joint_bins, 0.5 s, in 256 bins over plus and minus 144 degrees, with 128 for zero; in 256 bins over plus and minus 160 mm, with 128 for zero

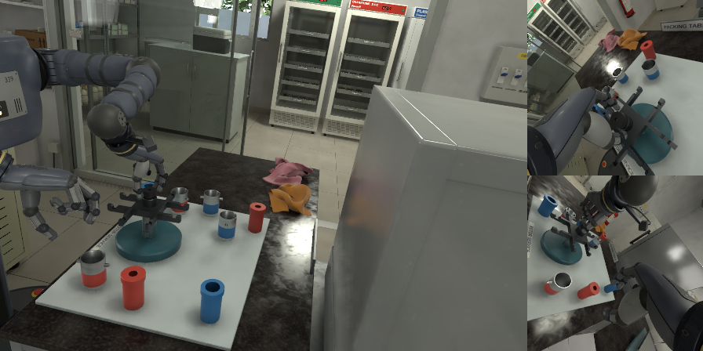R joints 33 64 -19 115 84 -61 -26, 525 -271 227, 34 6 -94, 53 81 24, 47, tips 15 16 124, 23 77 125, 6 77 125, -10 40 66, -21 40 59. L joints 97 -2 -102 77 82 -113 151, 526 -3 173, 0 0 -100, -25 -97 0, 42, tips 15 -18 125, 24 -75 126, 6 -75 125, -10 -40 66, -21 -39 59. Torso joints 685. Camera 935 -724 599, -16 90 -40, 97 23 13

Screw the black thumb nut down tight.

128 128 128 128 128 128 128 124 128 128 128 128 128 128 128 128 128 128 128 128 128 128 128 128 128 128 128 128 128 128 48 128 117 128 128 139 128 128 138 127 128 128 128 128 128 128 128
